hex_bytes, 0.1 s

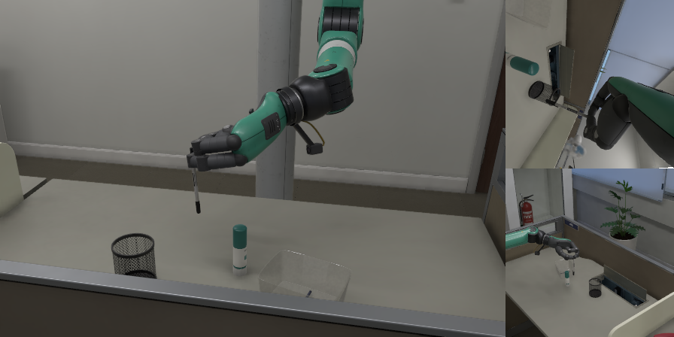R -101 302 758, -94 29 19, -19 1 -98, 0, tips 25 47 133, 28 66 136, 9 56 79. Camera 525, 0 40 92, 100 -1 0

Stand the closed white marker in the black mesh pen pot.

7B98BF8DE8048207EEFFF800800800800800800800800800
